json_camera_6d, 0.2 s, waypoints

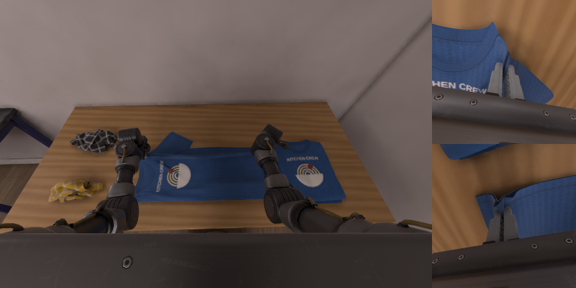R 237 47 889, 2 41 91, 2 91 -41, 3. L -371 58 881, -7 42 91, -2 -91 42, 7. Base. Head 0 56. Camera 1629, 0 -56 -83
{"right": {"position": [0.237, 0.047, 0.889], "rotation": [1.000, -0.027, -0.014, 0.019, 0.913, -0.409], "gripper": 0.003}, "left": {"position": [-0.371, 0.058, 0.881], "rotation": [-0.997, -0.007, -0.071, -0.023, -0.908, 0.417], "gripper": 0.007}, "base": [0.000, 0.000, 0.000], "head": [-0.001, 0.980]}

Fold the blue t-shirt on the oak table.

{"right": {"position": [0.238, 0.041, 0.862], "rotation": [0.999, -0.030, -0.024, 0.021, 0.953, -0.303], "gripper": 0.001}, "left": {"position": [-0.370, 0.052, 0.854], "rotation": [-0.994, -0.022, -0.109, -0.014, -0.947, 0.319], "gripper": 0.008}, "base": [0.000, 0.000, 0.000], "head": [-0.001, 0.980]}
